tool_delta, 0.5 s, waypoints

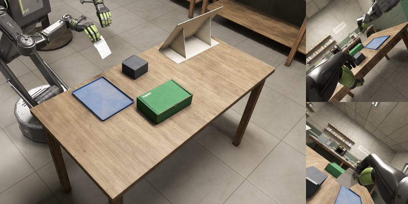R -266 889 1436, 65 61 -45, 51 -79 -34, 0, tips 15 39 124, 21 50 125, 4 51 125, -12 46 121, -28 49 109. L -279 969 1733, 20 88 -43, -37 47 80, 44, tips 15 -17 125, 21 -76 125, 4 -77 125, -13 -78 121, -28 -79 109. Base. Camera 1921, 3 69 72, 100 -5 0

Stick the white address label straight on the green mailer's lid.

R500500500t500508498i500493497m500495498r500500500l500500500 L500500500500500500499t500500500m500500500r500500500l500500500 B504344587
